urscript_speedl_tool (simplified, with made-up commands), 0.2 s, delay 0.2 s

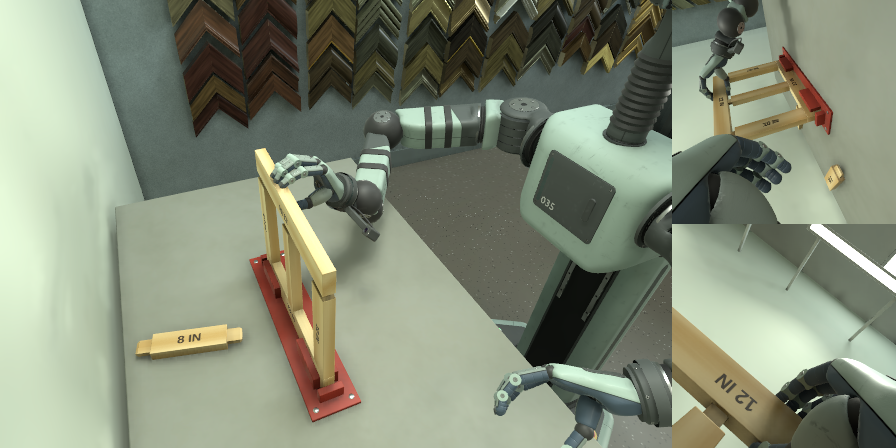R -72 385 543, -79 1 -62, 2 -100 -4, 34, tips 13 16 104, 17 62 105, 3 63 105, -11 62 102. L 224 493 239, -67 59 -45, 63 12 -77, 57, tips 12 -4 104, 18 -74 106, 3 -74 105, -11 -75 102. Base. Camera 637, 1 63 78, 100 -1 0

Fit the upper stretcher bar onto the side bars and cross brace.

right: speedl(in_tool([0.004, -0.026, 0.002, -0.01, 0.00, 0.03]), a=5)
right: rq_move(194)
right: set_thumb([0.000, 0.000, 0.000])
right: set_index([0.000, 0.000, 0.000])
right: set_middle([0.000, 0.000, 0.000])
right: set_ring([0.000, 0.000, 0.000])
left: speedl(in_tool([0.000, 0.000, 0.000, 0.00, 0.00, 0.00]), a=5)
left: rq_move(72)
left: set_thumb([0.000, 0.000, 0.000])
left: set_index([0.000, 0.000, 0.000])
left: set_middle([0.000, 0.000, 0.000])
left: set_ring([0.000, 0.000, 0.000])
set_base([0.000, 0.000, 0.00])
